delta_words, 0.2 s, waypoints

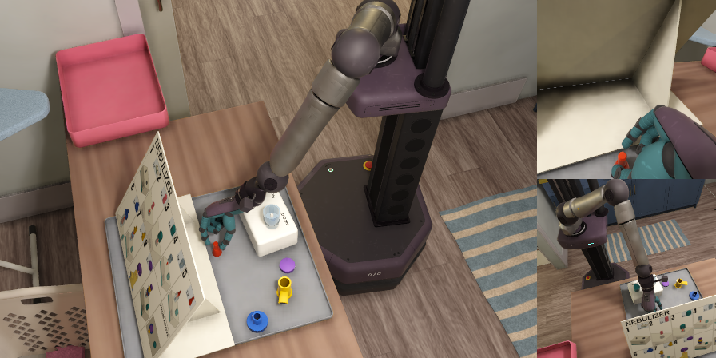R -146 1298 747, -16 86 -49, -95 0 31, 13, tips 15 27 124, 15 66 125, 6 43 74, -10 40 66, -22 39 60. Base. Camera 1345, -1 81 59, 100 1 0

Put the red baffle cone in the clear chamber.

R right 0 close 3t500505500i500497500m500500499r500500499l500500500 B500500500
